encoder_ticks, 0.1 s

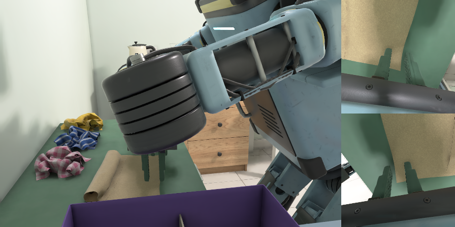R joints 85 24 -85 124 63 -99 14, 327 -56 818, 0 -1 -100, 99 -13 0, 24. L joints 102 30 -100 124 70 -83 -1, 349 86 819, 1 0 -100, -99 13 -1, 25. Torso joints 417. Base. Camera 371 716 1153, -10 -95 -28, -99 11 -4
3019,2321,1086,3456,2766,916,2203,24,3208,2386,912,3461,2848,1101,2040,25,417,0,0,2048

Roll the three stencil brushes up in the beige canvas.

3011,2325,1077,3440,2751,931,2187,24,3196,2384,904,3444,2833,1111,2031,25,417,0,0,2048
